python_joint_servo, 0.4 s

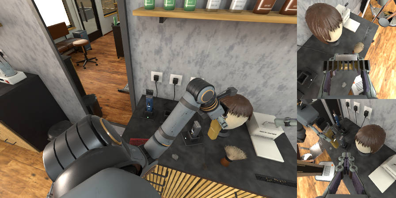R joints 73 -7 35 49 -106 114, 647 17 346, -15 73 -66, 98 3 -18, 0. L joints 19 4 125 21 -107 -7, 539 164 282, 55 -27 -79, -36 -93 7, 43. Torso joints 850. Camera 105 67 710, 42 60 -68, 82 -58 0
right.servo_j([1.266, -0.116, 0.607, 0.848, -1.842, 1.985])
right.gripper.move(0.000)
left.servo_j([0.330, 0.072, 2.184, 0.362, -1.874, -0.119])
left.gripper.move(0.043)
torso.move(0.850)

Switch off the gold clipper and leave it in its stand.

right.servo_j([1.298, -0.101, 0.566, 0.854, -1.844, 1.966])
right.gripper.move(0.053)
left.servo_j([0.206, 0.477, 2.206, 0.493, -1.822, 0.392])
left.gripper.move(0.034)
